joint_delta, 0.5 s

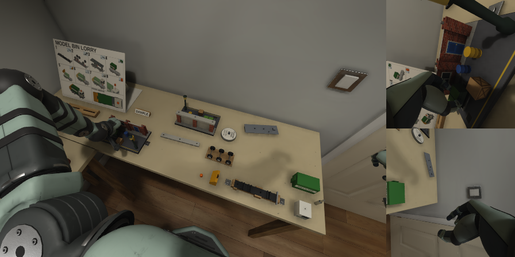R joints 158 21 -27 124 -13 15 -69, 475 -396 1111, 21 -42 -88, 90 43 1, 15, tips 13 20 105, 13 59 105, 5 36 63, -9 34 55. L joints 117 54 -12 97 -10 32 -71, 425 546 887, 0 47 -89, -100 2 1, 11, tips 13 -24 104, 13 -56 105, 6 -38 53, -8 -36 47. Torso joints 846. Base. Head 21 55. Camera 122 27 1568, 54 20 -82, 35 -94 0

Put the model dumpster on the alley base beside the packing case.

R500500500500500500500499t500500500i500499500m500500500r500500500 L480502509489488499497489t501487496i502513496m500500500r500500500 B500500500
